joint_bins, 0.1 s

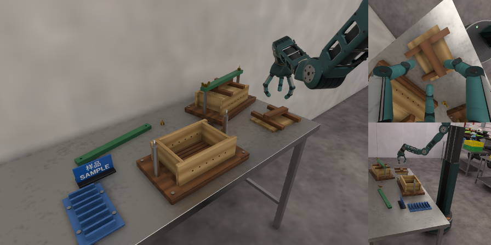R joints 43 29 73 -27 -65 -145, 427 -402 143, -3 -10 -99, -26 96 -9, 70, tips 0 -43 152, 38 22 152, -37 21 152. Torso joints 798. Base. Camera 88 621 573, 58 -64 -51, -75 -67 -2

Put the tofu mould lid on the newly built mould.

127 128 116 124 138 135 121 128 128 128 128 128 128 128 128 128 128 128 128 128
